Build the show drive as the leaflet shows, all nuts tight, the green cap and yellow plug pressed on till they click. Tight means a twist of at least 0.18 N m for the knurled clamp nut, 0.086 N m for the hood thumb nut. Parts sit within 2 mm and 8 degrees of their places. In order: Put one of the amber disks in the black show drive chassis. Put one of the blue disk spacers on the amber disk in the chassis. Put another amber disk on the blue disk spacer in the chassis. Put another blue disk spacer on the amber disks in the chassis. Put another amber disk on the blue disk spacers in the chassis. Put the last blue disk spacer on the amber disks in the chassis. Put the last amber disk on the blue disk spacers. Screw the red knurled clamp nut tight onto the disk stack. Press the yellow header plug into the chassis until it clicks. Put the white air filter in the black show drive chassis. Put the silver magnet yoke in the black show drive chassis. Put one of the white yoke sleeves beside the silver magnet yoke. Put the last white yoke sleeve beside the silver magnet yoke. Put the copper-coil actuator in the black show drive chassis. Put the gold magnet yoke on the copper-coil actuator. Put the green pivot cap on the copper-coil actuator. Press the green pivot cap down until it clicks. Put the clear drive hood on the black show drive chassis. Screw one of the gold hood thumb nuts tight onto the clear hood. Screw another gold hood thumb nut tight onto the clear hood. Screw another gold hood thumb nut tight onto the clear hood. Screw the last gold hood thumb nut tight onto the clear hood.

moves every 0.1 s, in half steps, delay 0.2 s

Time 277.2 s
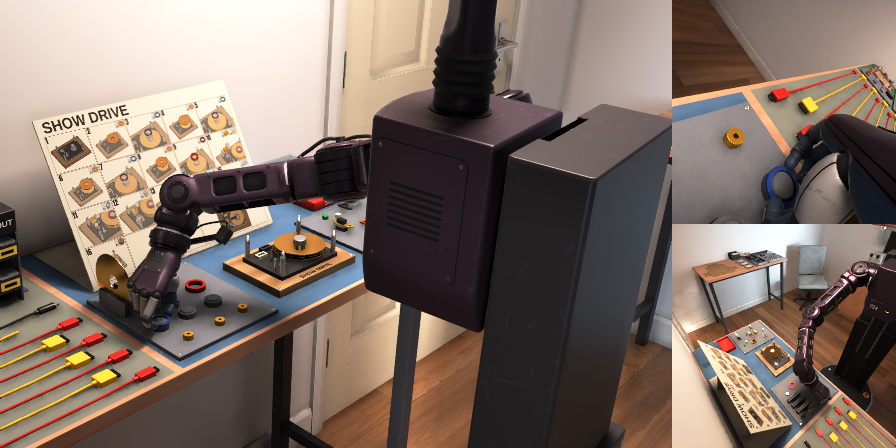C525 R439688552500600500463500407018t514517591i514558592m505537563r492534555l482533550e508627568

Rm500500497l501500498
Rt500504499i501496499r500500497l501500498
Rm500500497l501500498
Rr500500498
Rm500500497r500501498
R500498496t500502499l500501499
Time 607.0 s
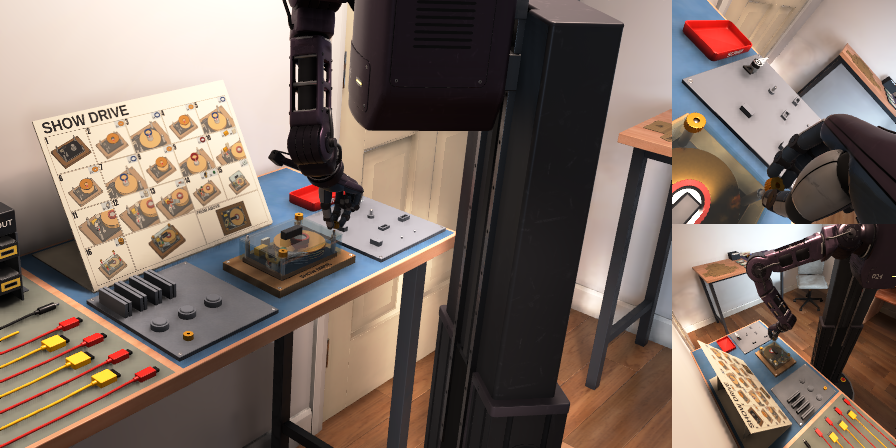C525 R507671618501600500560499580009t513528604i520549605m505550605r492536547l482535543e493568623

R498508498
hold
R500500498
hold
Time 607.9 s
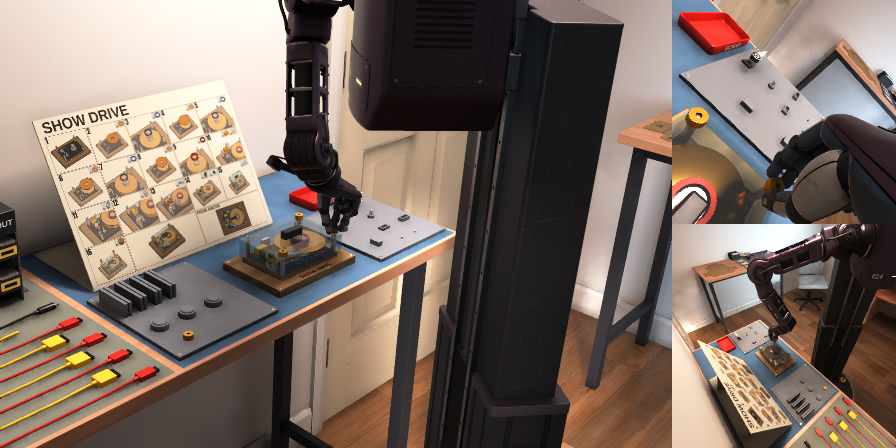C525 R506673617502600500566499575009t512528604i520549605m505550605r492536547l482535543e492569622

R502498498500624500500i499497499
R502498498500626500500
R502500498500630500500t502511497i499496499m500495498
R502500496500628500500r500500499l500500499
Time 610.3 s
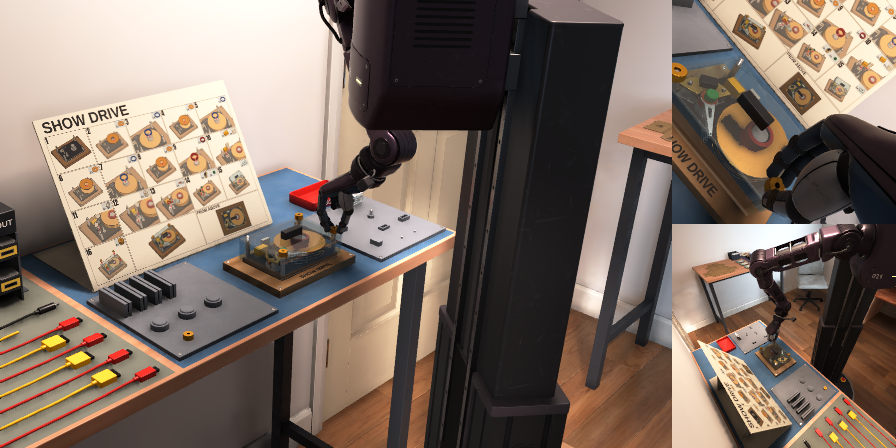C525 R507673617500600502414499552009t513528605i520549605m505550606r492536547l481535543e508570625

R498500498500498500500t499500500i500499500m500499500r500501499l500500499
R498500498500488500500t500498500i500502500m500502500l499500499
R498500498502474500500t500496500i500504500m500504500
R498500498502444502500t500495500i500506500m500506500r500500501l500500501
R498500498500408502500r500498504l501500503
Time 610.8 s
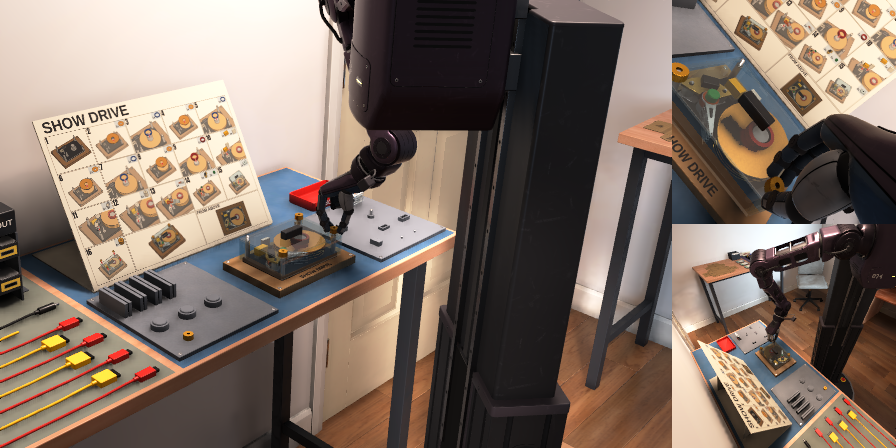C525 R507673617500600502412499547012t512526605i521551605m506552606r492536547l481535543e508570625

R500500500500384500500t500498500m500502500r500497504l501498504
R500500500502374500500r500499504l500499503
R500500498502372500500t500501500i499500500r500500503
R500498498502372500500r500500503l500500501
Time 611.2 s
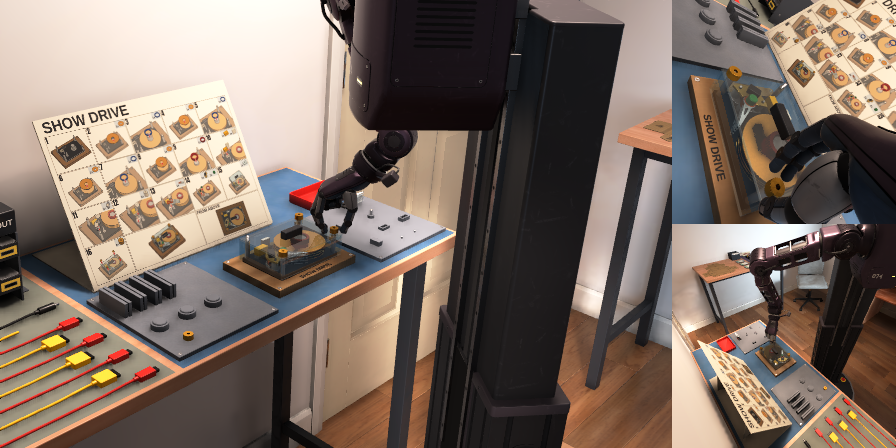C525 R507674617498600502400498495022t512522605i521556606m506557606r492534550l482534545e508569626

R500498498502374500500r500499503l501499503
R500498498502372500500
R500498498502372500500
R500498498502372498500
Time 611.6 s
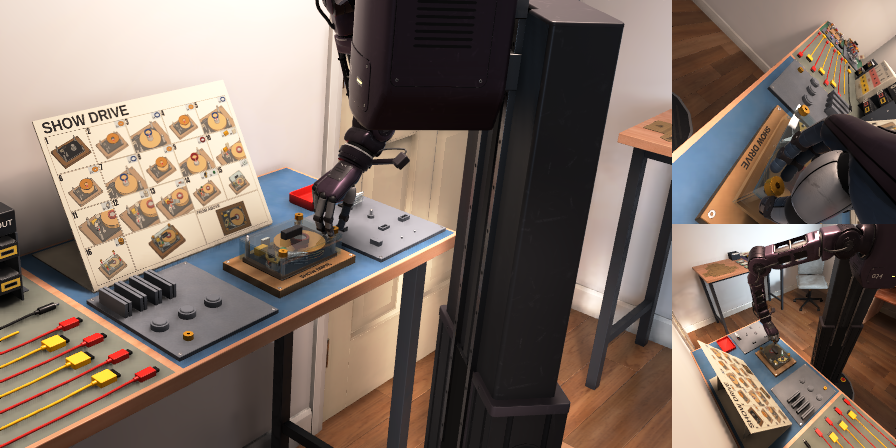C525 R507674617496600500450498413021t512523605i520556605m506557606r492534555l482533549e505567626

R498500496502372498500
R498500496502374498500
R498498496502372498500e470498496
R498498498502372498500
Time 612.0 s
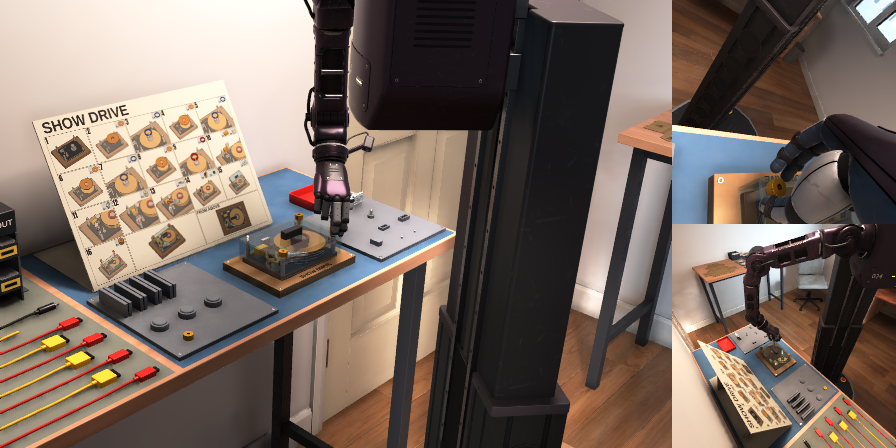C525 R507674618496600499526500403021t512523605i520556605m506557606r492533555l482533550e501565626

R496498496502370498500
R498500496504372498500
R498500496504372500500
R498498496502372500500
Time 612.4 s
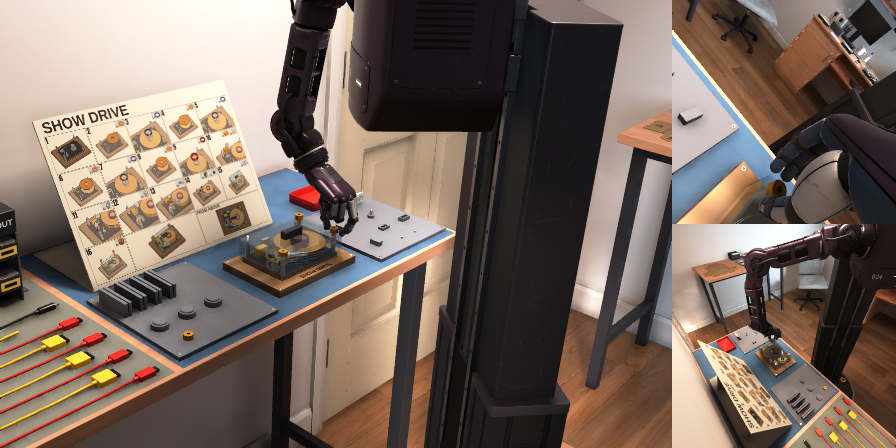C525 R507674618498600497591500459021t512523605i520556605m506557606r492533555l482533550e496565625

R498498494502372498500
R498500494504372498500e484522490
R498500494504396500500
R498498492502444502500
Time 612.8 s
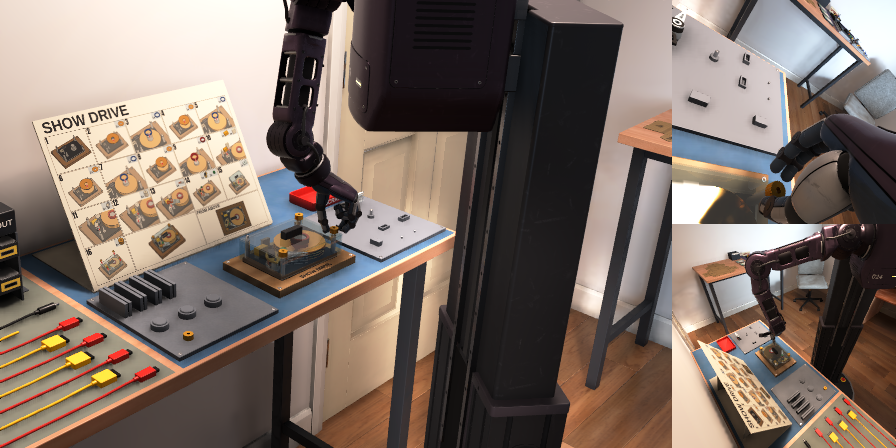C525 R507674618500600498590501544021t512523605i520556605m506557606r492533555l482533550e494567624

hold
hold
hold
hold
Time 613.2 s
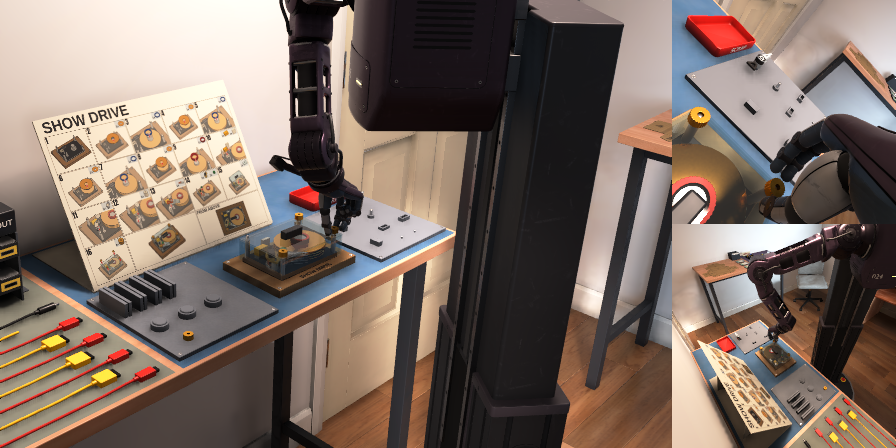C525 R507674618500600500560500580021t512523605i520556605m506557606r492533555l482533550e493570622

hold
Rt500507500i500494500m500493500
hold
Rt500507499i500494499m500493499
R500500498500502498500t500501499i500494500m500493499
Rt500504499i500499500m500498499
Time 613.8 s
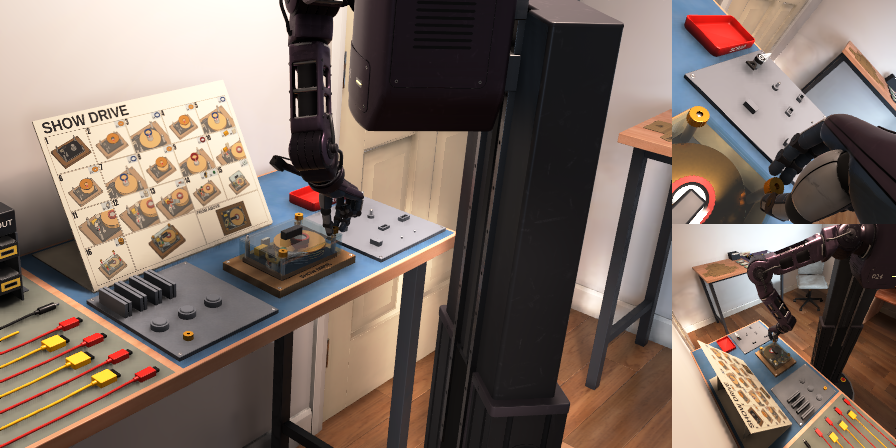C525 R507674618500600500560500580013t512526605i520552606m506552606r492533555l482533550e493570622

R500500500500504500500t501509498i500498499m499497499
R500498498500516502500t501513497i499498498m499497498r500500498l500500498
R500498498500538500500t501512497i499497499l501500498
R502498500500574500500t501511497r500500497
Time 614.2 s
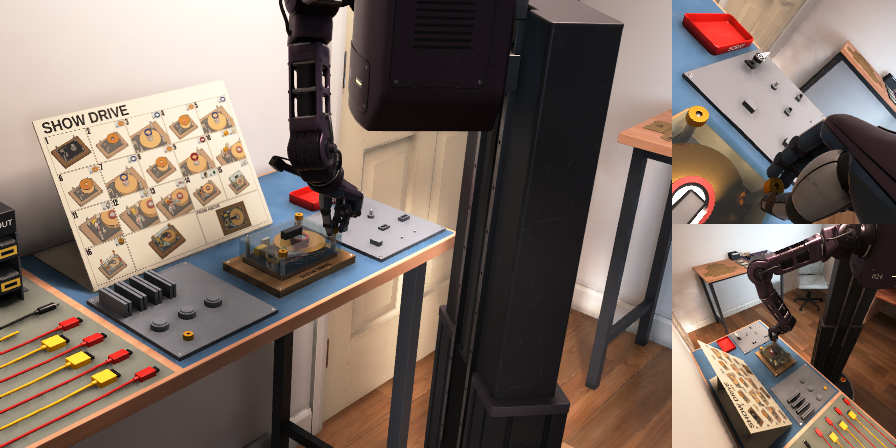C525 R507674618500600500561500579011t512526605i520549606m506549606r492533555l482533550e492570622

R504500500500604500500l501500498
R504498500502624500500t502510497r500500498
R502498498500630498500
R502498498500630500500r500500498l500500498
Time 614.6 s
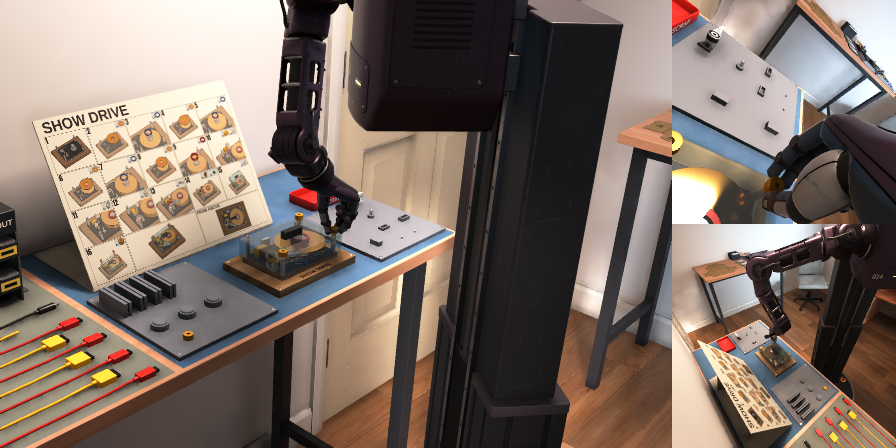C525 R507674617500600500589500545009t512527605i520549605m505549605r492533552l483533547e493567623

R502498498500628500500
R504498496500628500500
R502498496500628500500
R502498496500628502500r500501499l500501499
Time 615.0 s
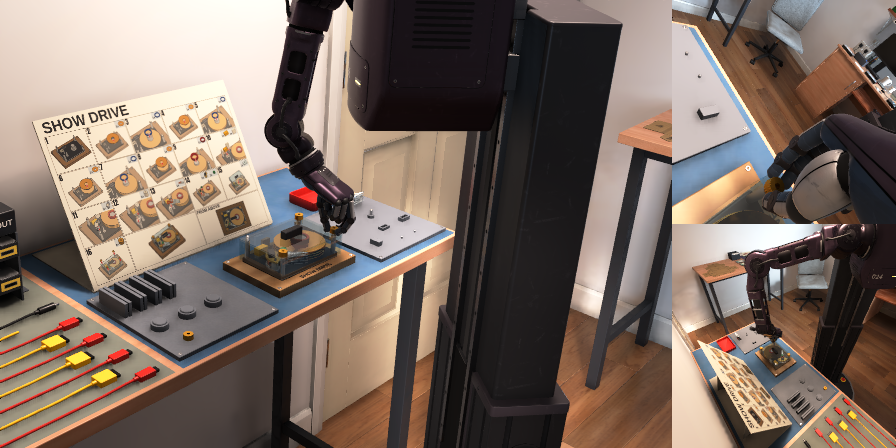C525 R507674617501600500591499458010t511527605i520549605m505549605r492533550l483533545e496565625

R500498496500630502500
R500498496500628502500
R500498496500628500500
R500498496500628500500t503511497r499501499l500501500
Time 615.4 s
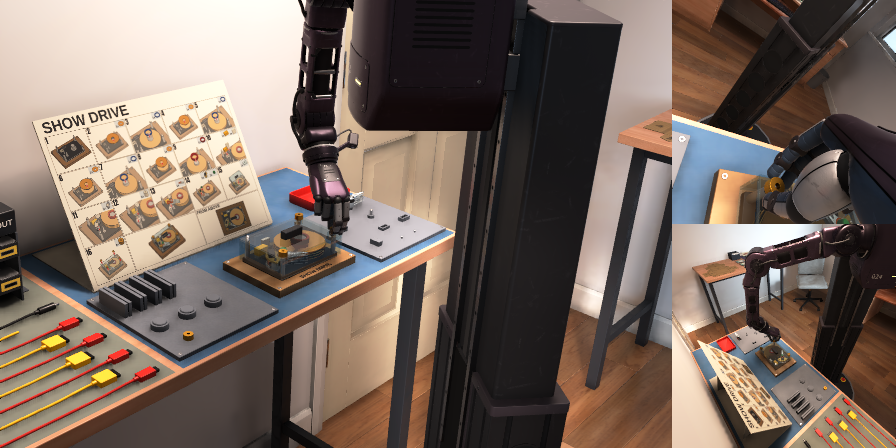C525 R507674617500600500524500403010t511527605i520549605m505549605r492534549l482534544e501565625

R498498496500630502500
R498498496500628502500e516510500
R500498496500628502500
R498498498502628500500
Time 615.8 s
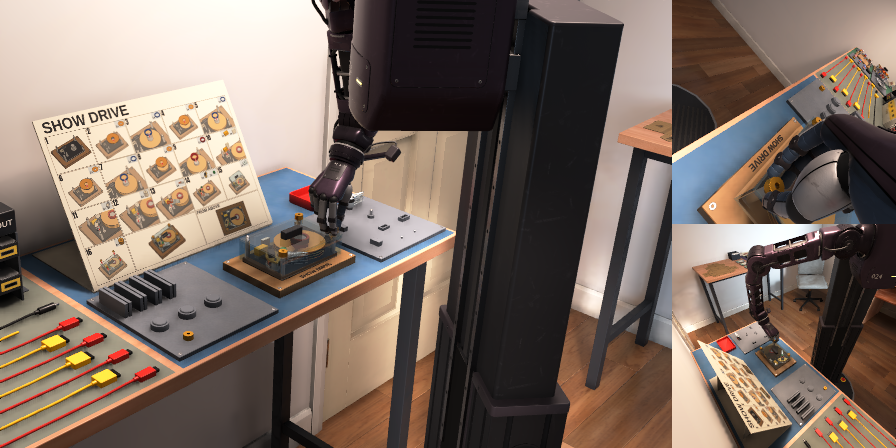C525 R507674617500600500440500420010t512527605i520549606m505549605r492535549l482534544e505566626

R498498498502628500500i499496498r500501500
R498498498500626500500
R498500498500618500500
R500498498502578500500
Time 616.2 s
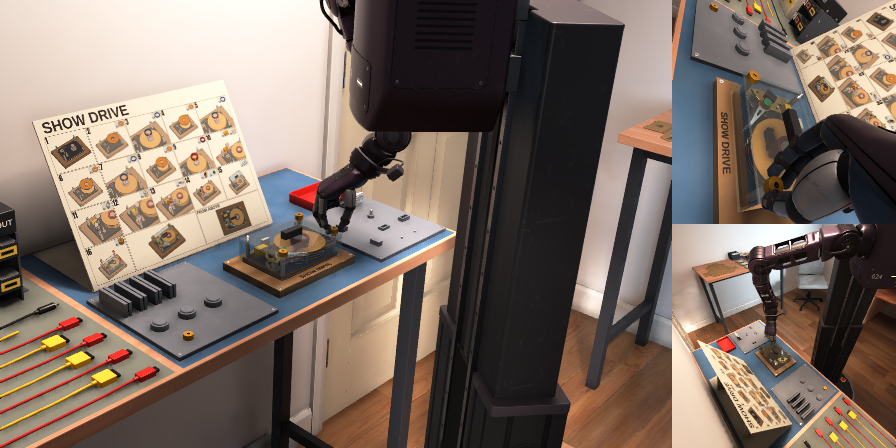C525 R507674618500600500400500508009t512527605i520550605m505549605r491535548l482535544e508569626

R500498496502532500500
hold
R498498498
R498498498500500500500
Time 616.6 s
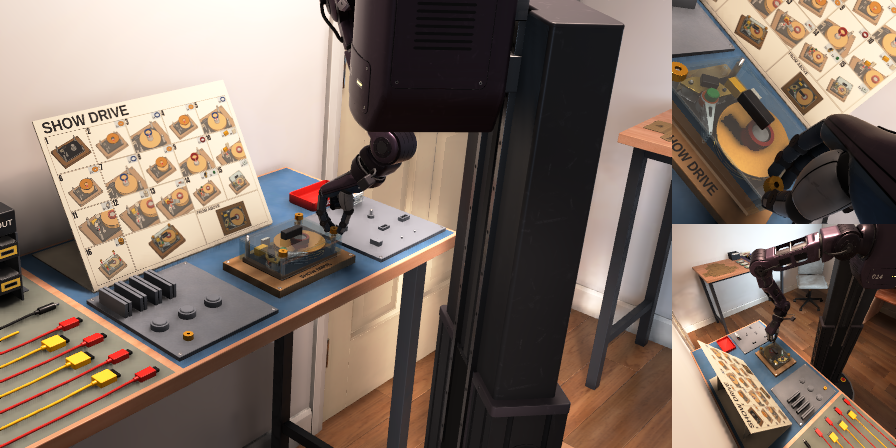C525 R507674618500600500414500551009t512528605i520550605m505549605r491536549l482535544e508570625

Rt501505499i500497500m500499500
Rt500499500i500499500m500499500
R498498498500490500500t500498500i500502500m500502500
R498498498500474500500t500496500i500505500m500504500
R498500498500444500500t500495500i500507500m500507500r500500501l500500501
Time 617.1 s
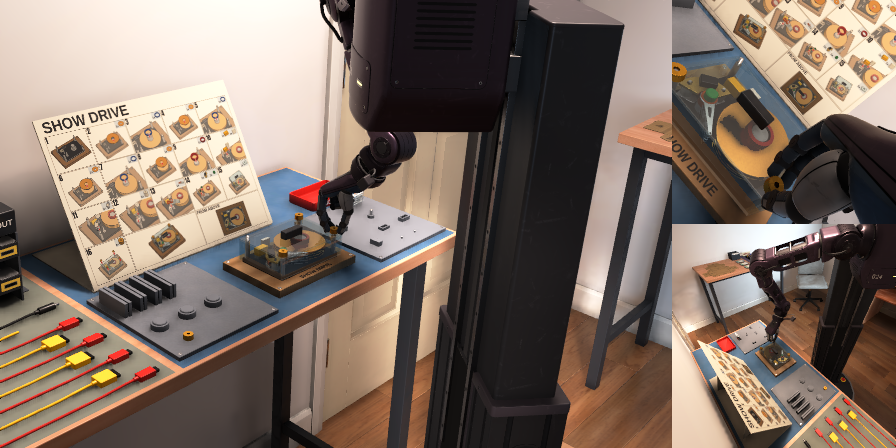C525 R507674618500600500414500551010t512527605i520550606m505549606r491536549l482535544e508570625

R498500496500408500500t500497500i500504500l500500502
R500498496500384500500r500497503l500500503
R500498498500374500500t500501500r500498503l500498504
R500498498500370498500r500500502e482492500
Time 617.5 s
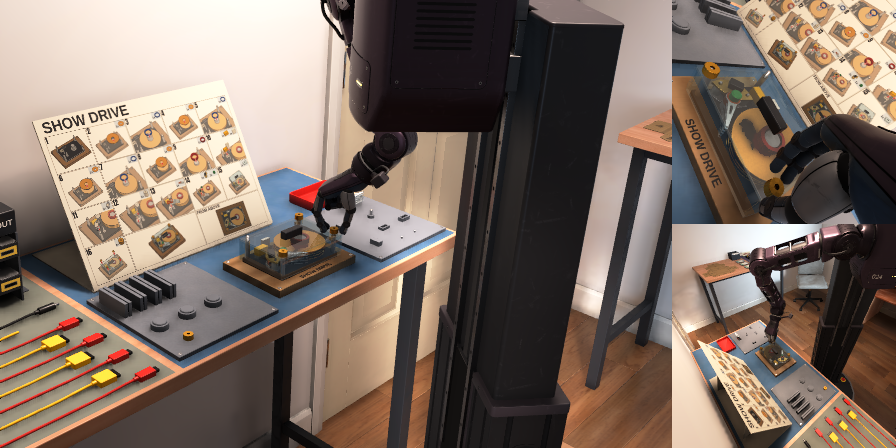C525 R506674617499600500401499516021t512522605i520556605m505555606r491536549l482535545e508569626

R500500496500372498500r500500502l501499502
R498498496500372498500l501500501
R500500498500372498500r500500502l501500501
R500498498500372500500r500500502l500500501
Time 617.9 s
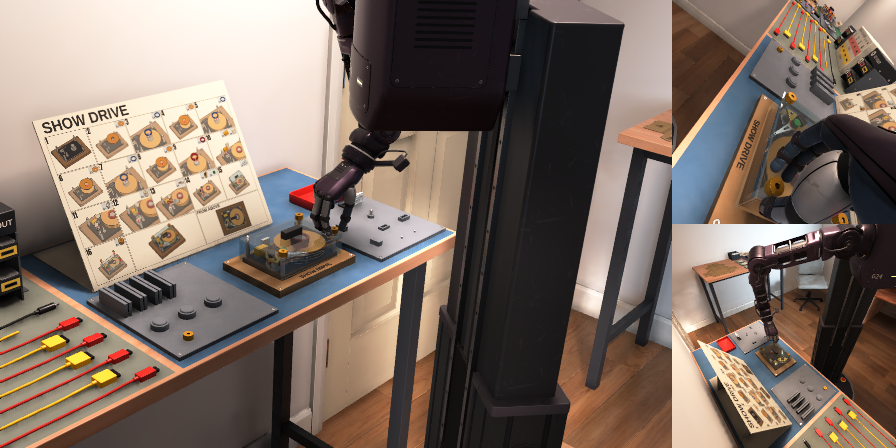C525 R507674617499600500425499434021t512523605i520556605m505556606r492534552l482533549e505567626

R502500498500372500500
R502498498500372498500
R500498496500372498500r500500501
R498498496500374498500
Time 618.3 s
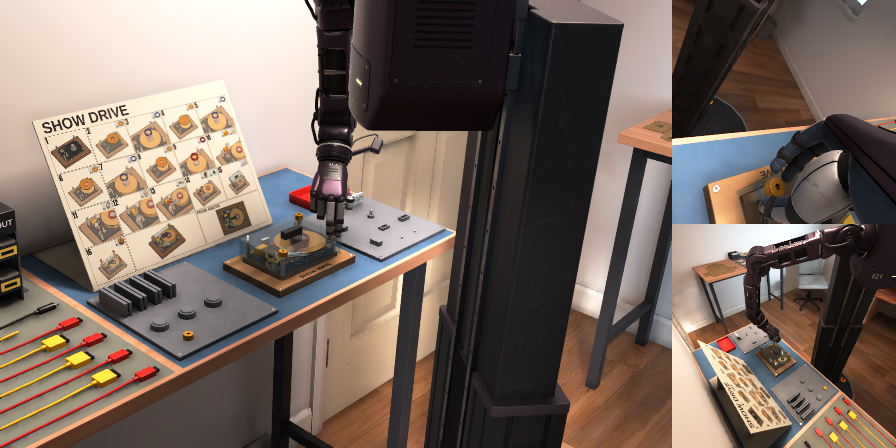C525 R507674617499600500503500400021t512523605i520556605m505556606r492534555l482533550e502566626

R498500496500372498500
R498500496500372498500
R498500496500372498500
R498500496500372500500e476508492
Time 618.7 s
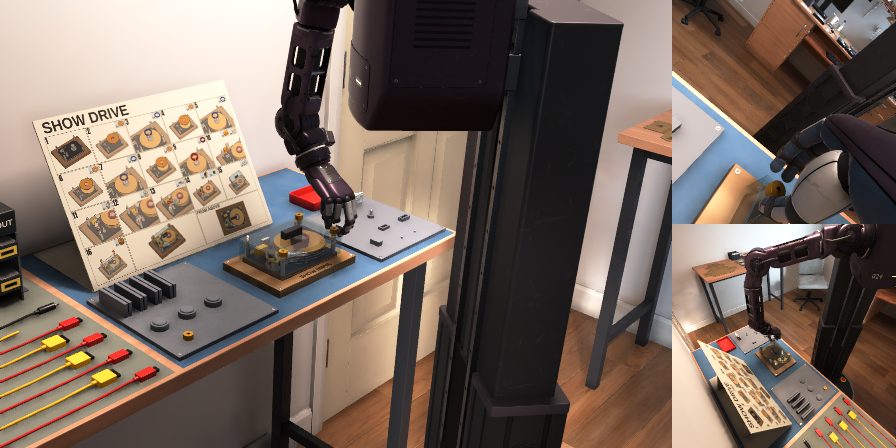C525 R507674618500600500580500440021t512523605i520556605m505556606r492534556l482533550e497565625

R498498496500372500500
R496498494500370500500t500500499
R498498496502372500500
R498500494502400500500
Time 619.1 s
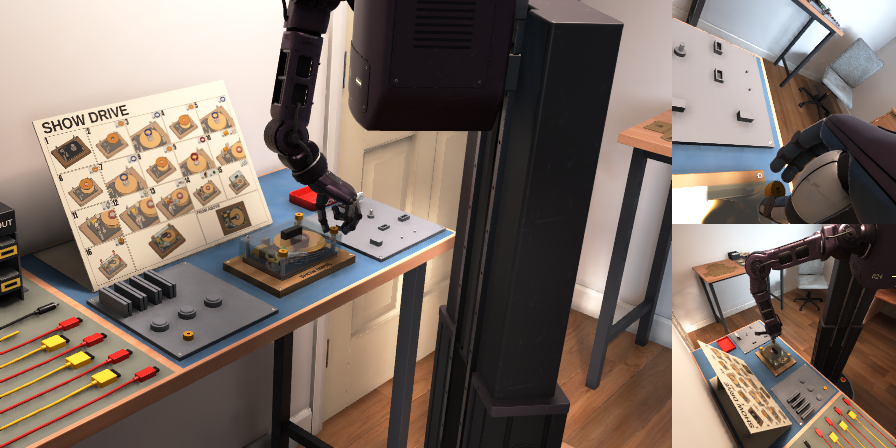C525 R507674618500600499597500524021t512523605i520556605m505556606r492534556l482533550e493566624

R500500494500446500500
hold
hold
R500498496
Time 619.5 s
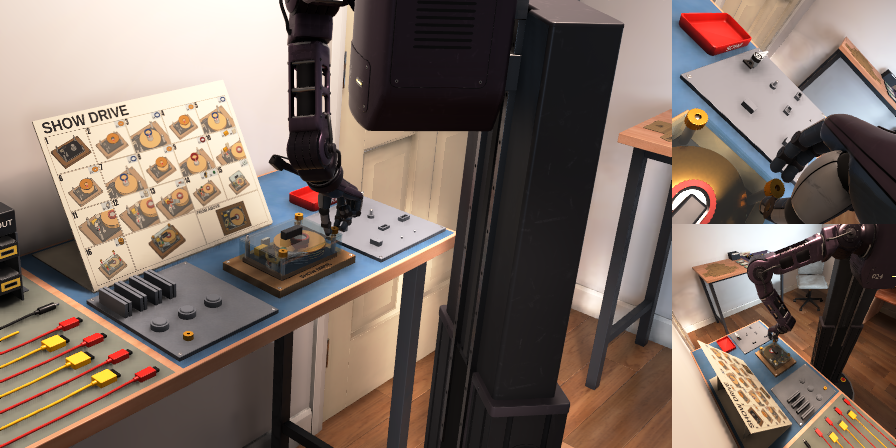C525 R507674618500600500560500580021t512523604i520556605m505556606r492534556l482533550e493570622

Rt500504500i500495500m500494500
hold
Ri500494500m500494500
Rt500499500i500494499m500494499
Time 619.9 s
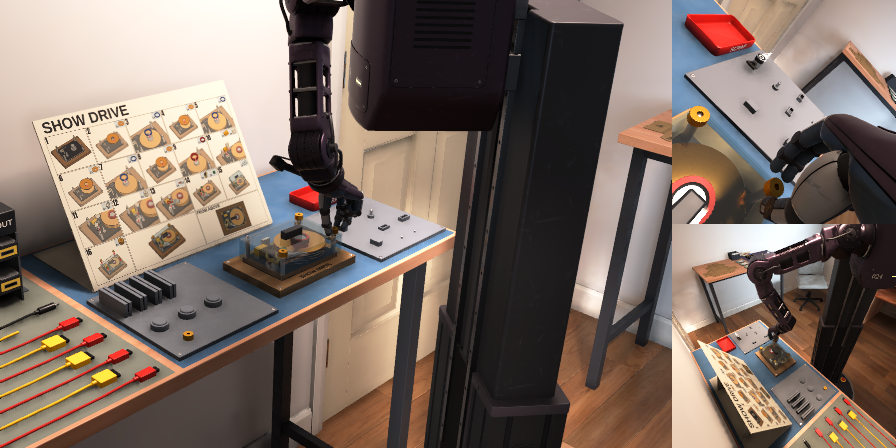C525 R507674618500600500560500580019t512523604i520555606m505555606r492534556l482533550e493570622

Ri500494500m500494500
R500498498500502500500t500501500i500499500m500499500
R500498496500504500500t501506499i499498499m500498498r500500499l500500499
R498500496500518500500t501509498i499497498m500497497r500500497l500500498
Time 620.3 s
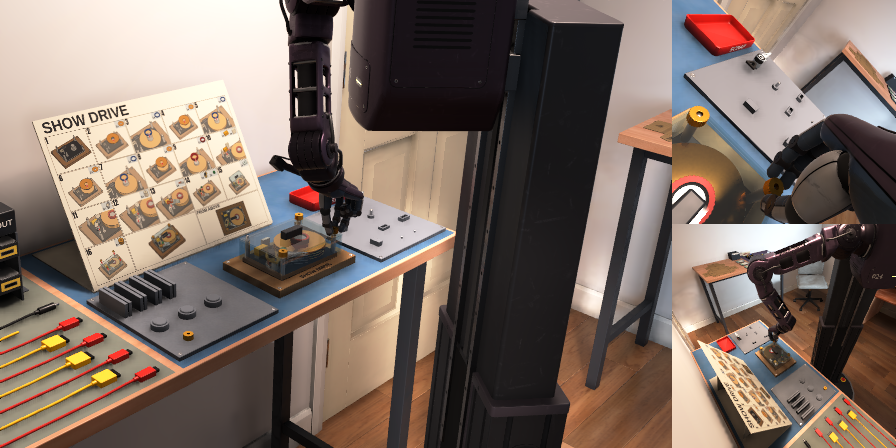C525 R507674618500600500560500580012t512524604i520549606m505548606r492534556l482533550e493569622

R498500498502538500500l501500498
R500498498502574500500i499495498m500496498l501500498
R502498498500604500500m500496499r500500498l501500498
R502498498500624500500i499496499r500500498
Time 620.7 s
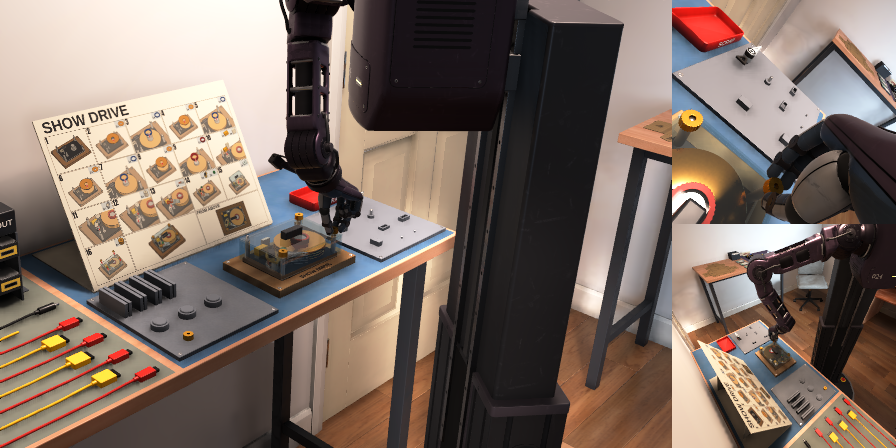C525 R507674618500600500574500568010t512526604i520549605m505548605r492533553l482533548e493568623

R502498498500626500500t501508498r500500498l500500498
R502498496500628500500
R500498496500630500500t502508498r500501498l500501498
R500498496500630500500
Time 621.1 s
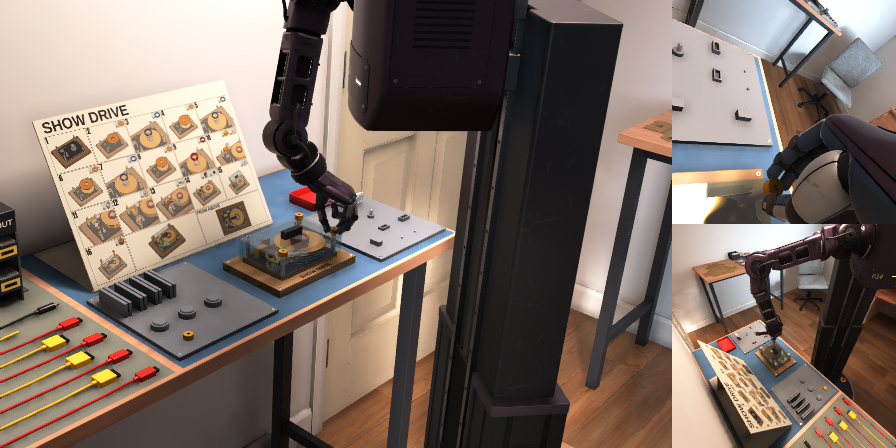C525 R507674617500600500600500491009t511526604i520548605m505548605r492533551l482533546e495565624

R500498496500630500500
R500498498500628502500
R500498498500628502500r500501499l500501499
R500498498500628502500
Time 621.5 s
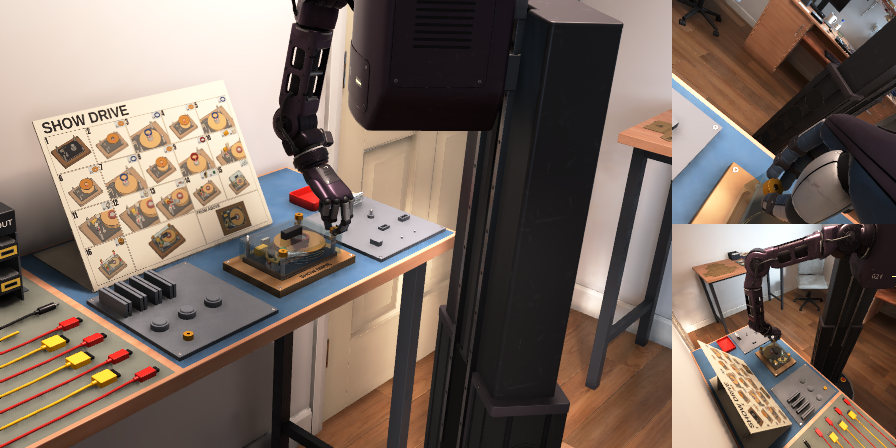C525 R507674617501600500554500416009t512526604i520548605m505548605r492534549l482534544e499565625

R500498496500628502500
R500500496500626502500
R500498496500628500500
R500498496500630500500e516512500
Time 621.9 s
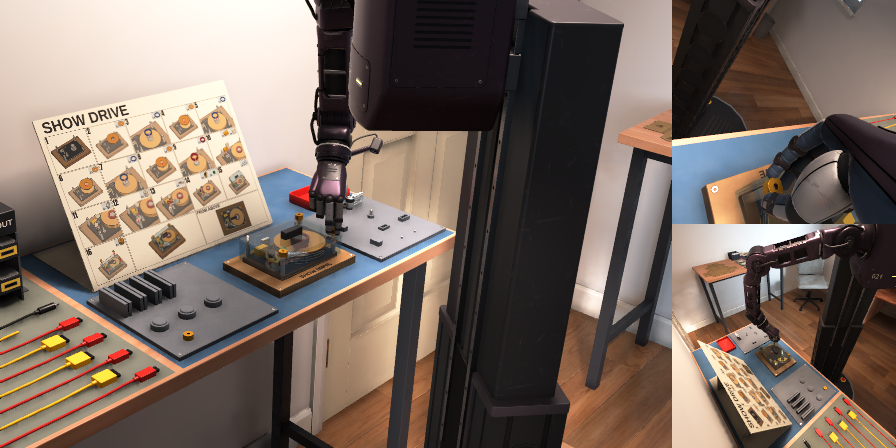C525 R506674617500600500470500405009t512526604i520548605m505548605r492535548l482535544e504566626

R500498496500628502500
R500498498500626502500
R500498498500630502500
R500500498500630500500
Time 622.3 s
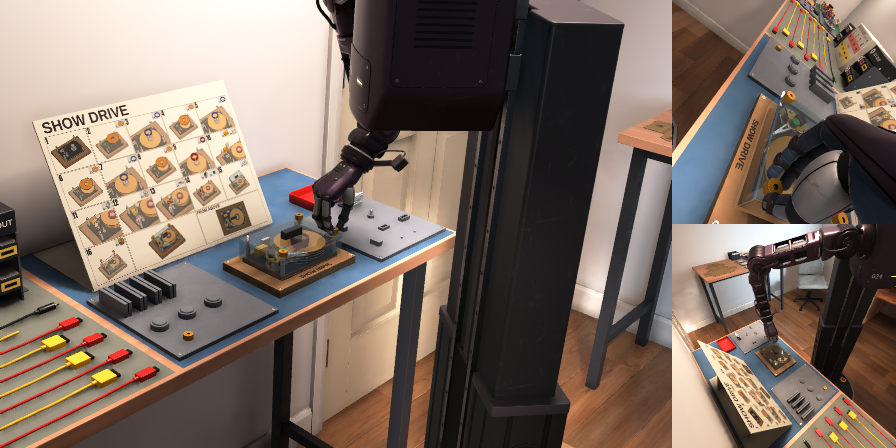C525 R506674617500600500412500453009t512526604i520548605m505548605r492535548l482535544e506567626

R500500498500620500500
R502498496502578500500
R502498496502534500500
hold
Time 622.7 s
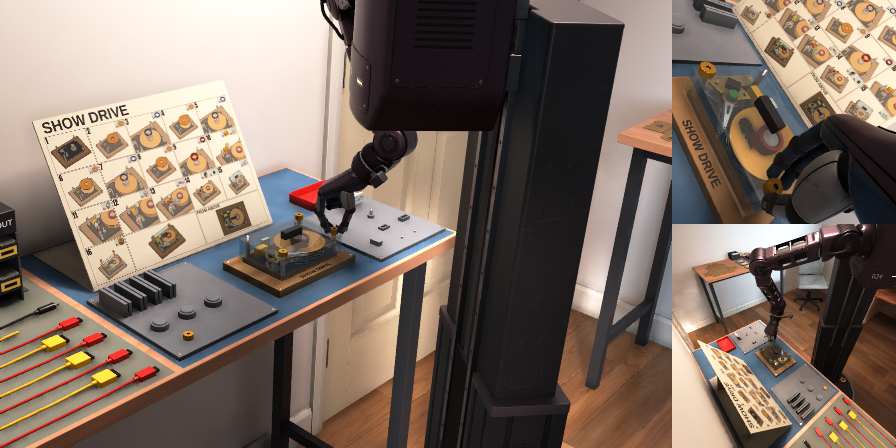C525 R506674618500600500407500538009t512526604i520548605m505548605r492535548l482535544e508569625

hold
hold
hold
Rt501504499i500498499m500498499
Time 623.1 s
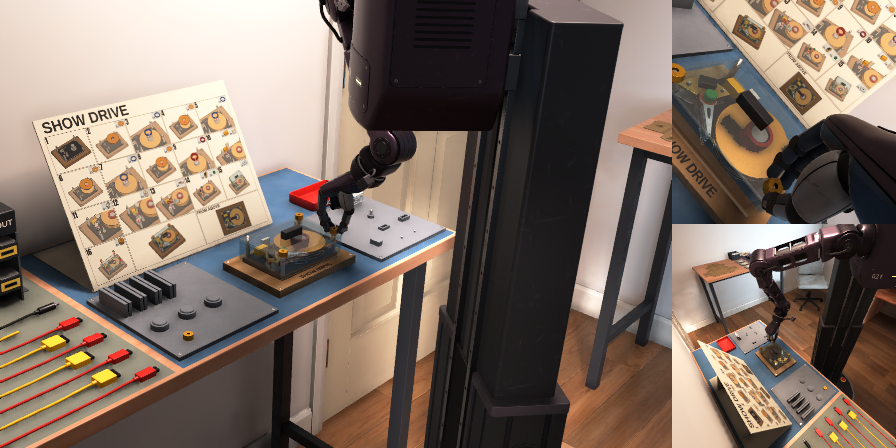C525 R507674618500600500414499551009t512526604i520549605m505548606r492535548l482535544e508570625

R500498496500496500500t500499500i500499500m500499500
R498498496500482500500t500498500i500502500m500502500
R498500496500462498500t500496500i500504500m500504500
R498500498500426498500t500495500i500505500m500504500
R498498498500394500500t500497500m500503500
R500498498500376500500t501500500i500503500m500504500r500500502l500500501
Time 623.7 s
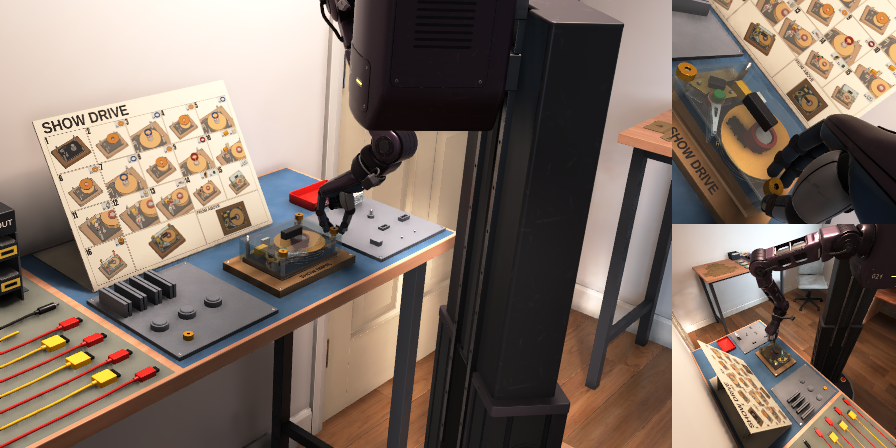C525 R507674617500600500408500540014t512524604i520551606m505551606r492535548l482535544e508570625

R500498498500372500500r500498503l500498502
R500500498500372498500r500499505l501498503
R500498496500372498500m500501499l500499502e480496500
R500498496500372498500
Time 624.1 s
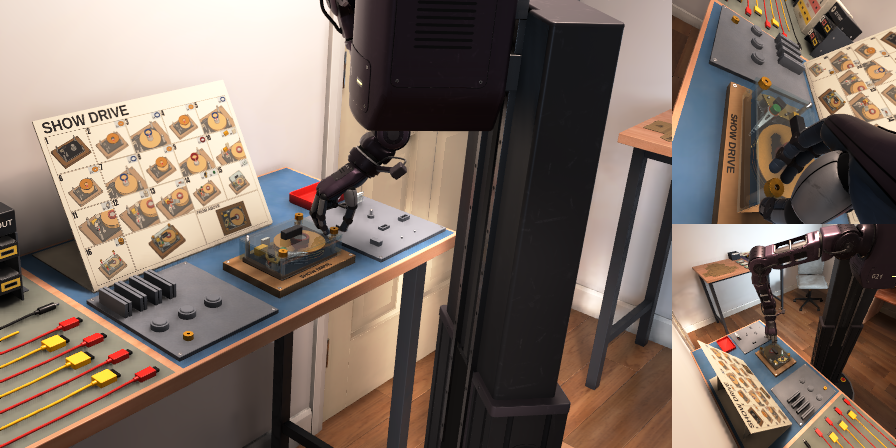C525 R507674617499600500407499463021t512522604i520555606m505555606r492534550l482534544e507567626

R498498498498372500500r500500502l500500501
R500498498498372498500l500500501
R500500498500374498500r500500502l500500501
R498500498500372500500l500500501
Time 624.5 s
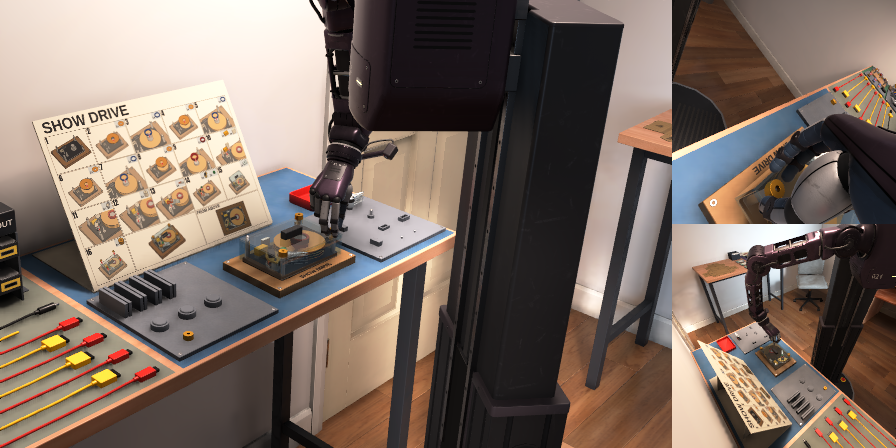C525 R507674617499600500471500404021t513523604i520556606m505556605r492534554l482533547e503566626

R498500496500372500500l500500501
R498498496500372498500l500500502
R498498496500370498500e474500494
R498498498500372498500
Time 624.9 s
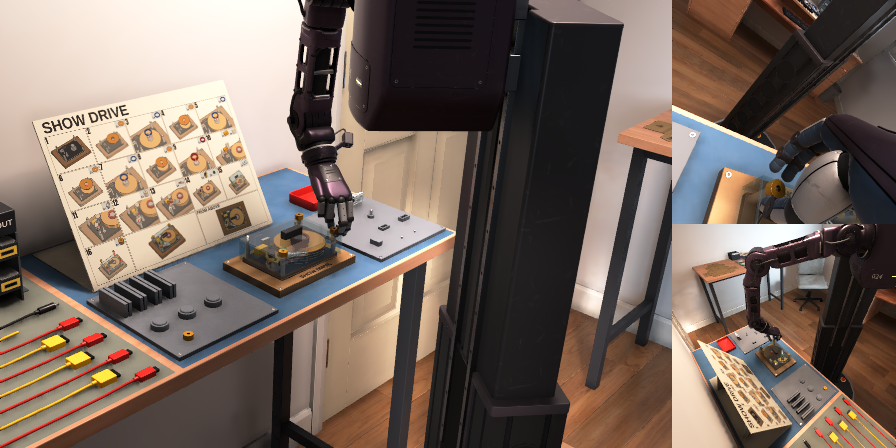C525 R507674617500600500565500424021t513523604i520556606m505556605r492534556l482533548e498565625

R496498496500372500500
R498498496500374500500
R498500496500372500500
R498500496502372500500e484520490
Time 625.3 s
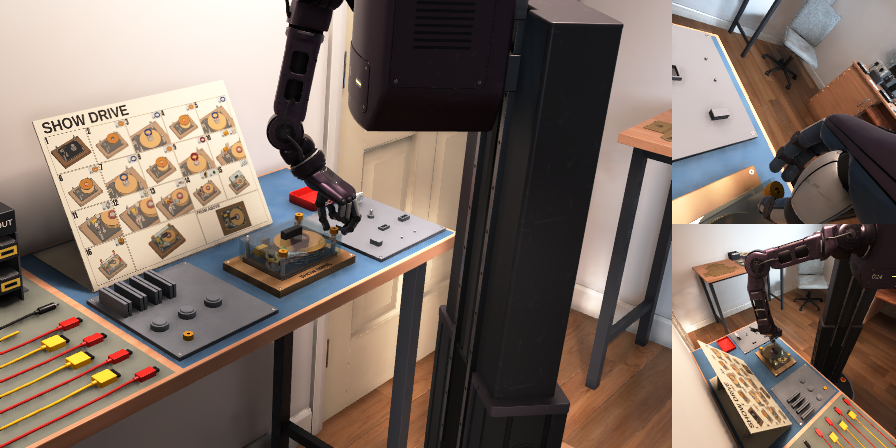C525 R507674618500600499600500503021t513523604i520556606m505556605r492534556l482533550e494566624

R498500496502380500500
R496498494500420500500
hold
hold
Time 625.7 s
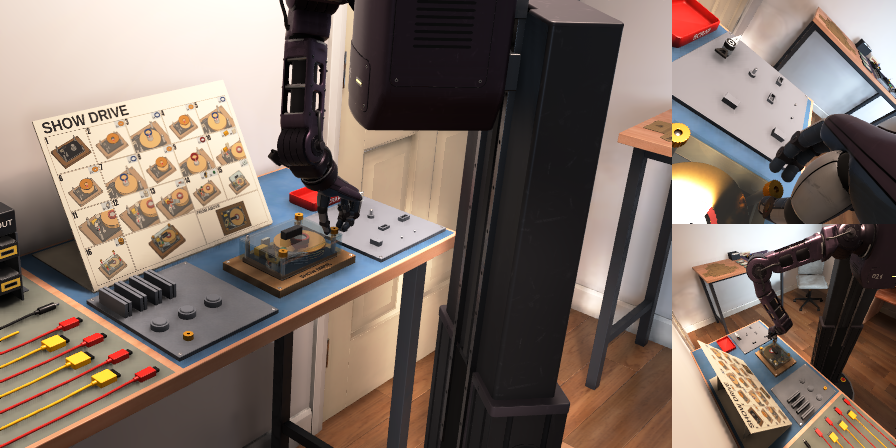C525 R507674618500600500565500576021t513522604i520556606m505556605r492534556l482533550e492569622

R500500496502500500500
hold
hold
hold
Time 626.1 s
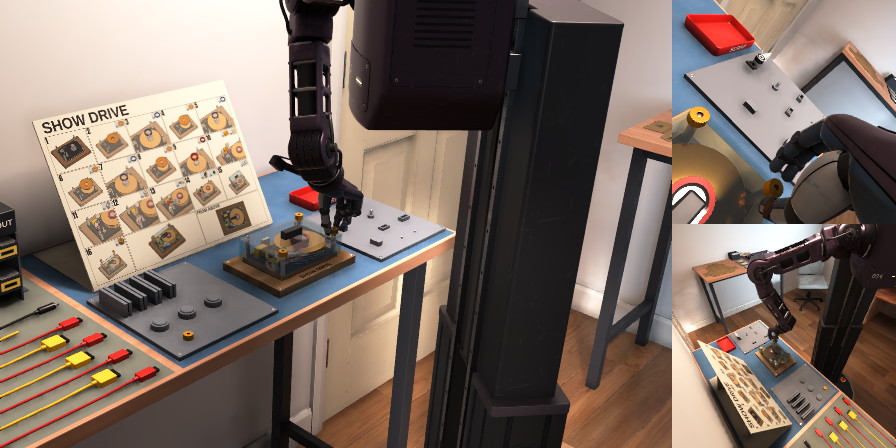C525 R507674618500600500560500580021t513522604i520556606m505556605r492534556l482533550e492569622

hold
hold
R502498500
hold
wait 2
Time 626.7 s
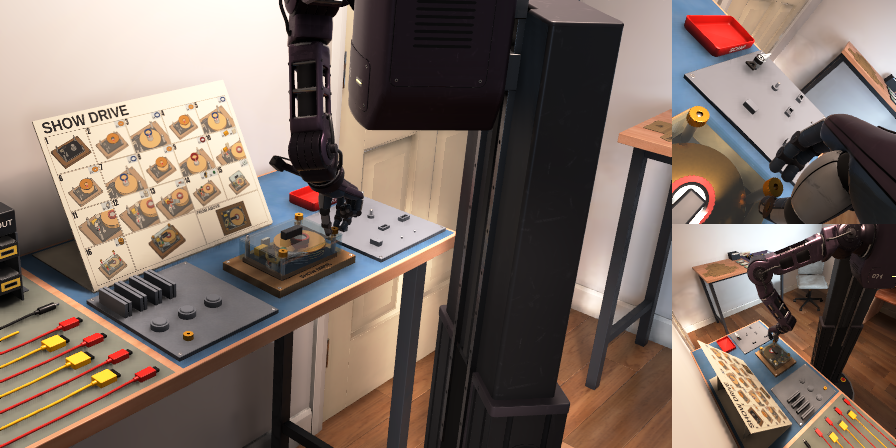C525 R507674618500600500560500580021t513522604i520556606m505556605r492534556l482533550e492570622

Rt500504500i499494500m500496500
R498500498
Rt500504500i500494499m500496500
R498500498500502500500t500499500i500494499m500496500
R500500498i500495500m500496500
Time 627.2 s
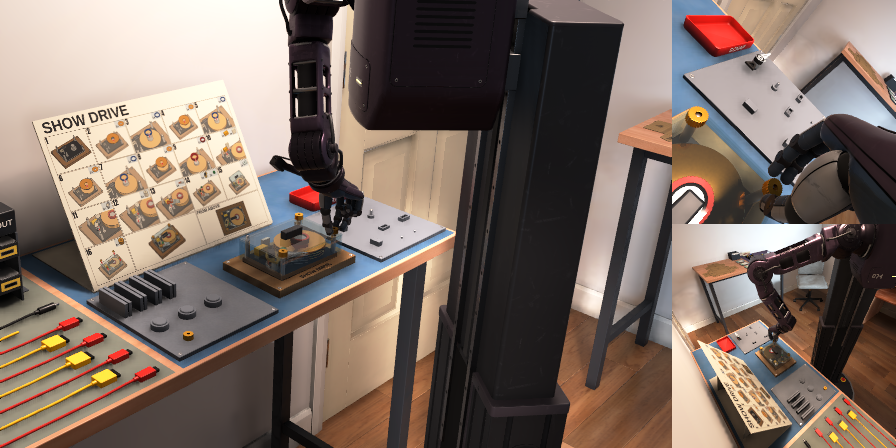C525 R507674618500600500560500580015t513525605i520551606m505553605r492534556l482533550e492570622

R500500498500504500500i500501500m500496500
R500500498500516500500i500501500m500495500
R500498496500536500500m500495500
R500498498500572500500t500503500i500498500m500500499
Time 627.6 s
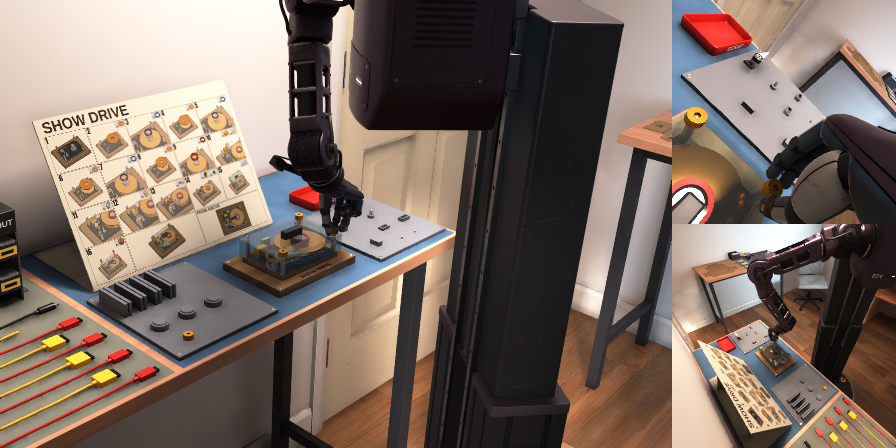C525 R507674618500600500564500577013t513523605i520549605m505548605r492534556l482533550e492569622

R500500498500606500500t500507499i499496499m500499499r500500498l501500499
R500500498500624500500t500506499i499497499l501500498
R500498496500626500500t501507499i499497499m500497499r500500497
R500498496500628500500t503507498i499496499m500496498l500500498
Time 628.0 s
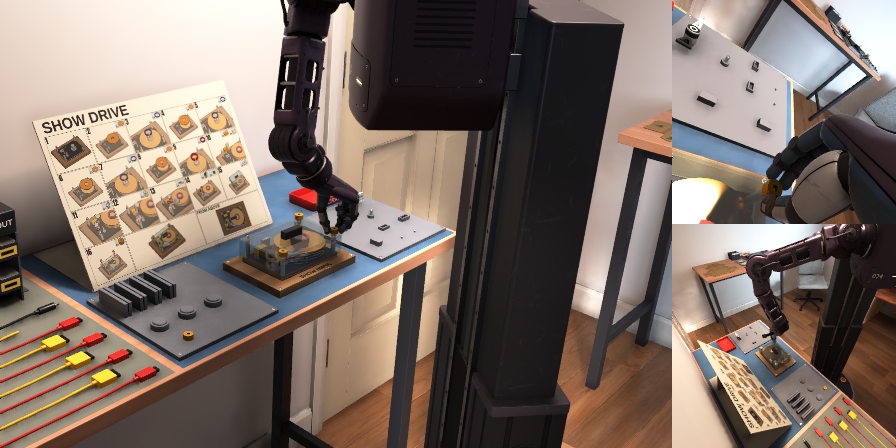C525 R507674618500600500594500534011t512524605i520548605m505548605r492534555l482533549e493567623

R500498498500630500500t503508498r500500498l500500498
R500498498500628500500t503508498i499495499r500500498
R500498498500628502500r500500498l500500498
R500498498502628502500r500500498
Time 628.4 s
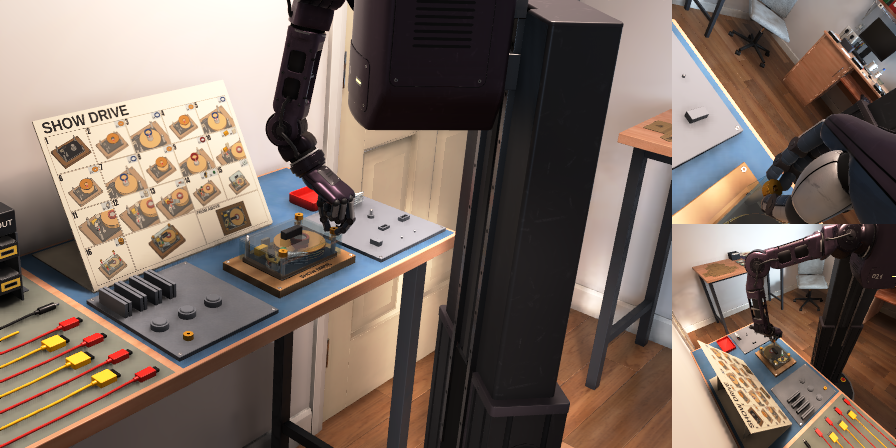C525 R507674617501600499585499448010t512525604i520547606m506547605r492534552l482533547e496565624

R500498500502630500500t503509498l500501499
R500498500500628500500
R500498500500628502500r499501499l500501499
R500498498500628502500
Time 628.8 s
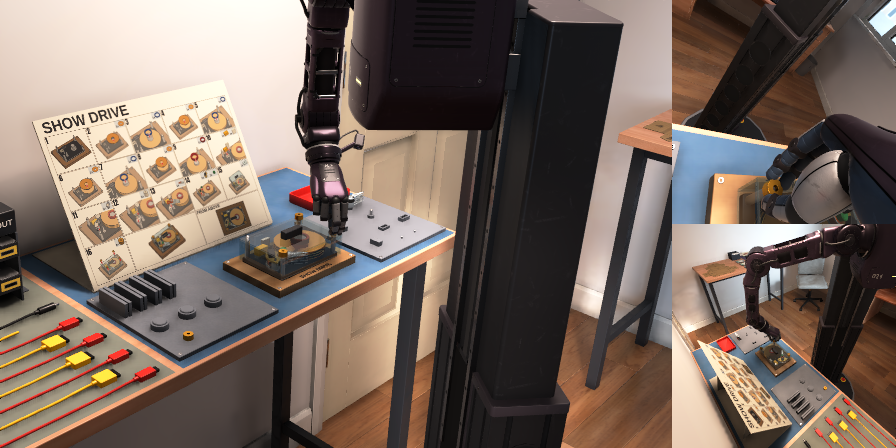C525 R507674617501600500503500400010t512525605i520547606m506547605r492534550l482534545e502566626

R500498498500628502500
R500498498500628500500
R502498498502630500500t503508498i499495498m499496499r500501499e508514498
R502498498502630500500
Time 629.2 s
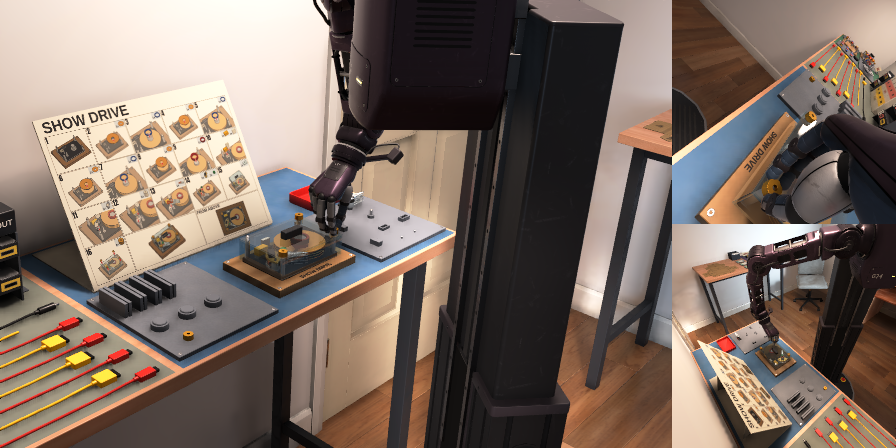C525 R506674617500600499432499427010t512525605i520548606m506547605r491535549l482534544e505566626

R502500498502628500500
R502500498500628500500
R502498498500620500500
R504498498502578500500
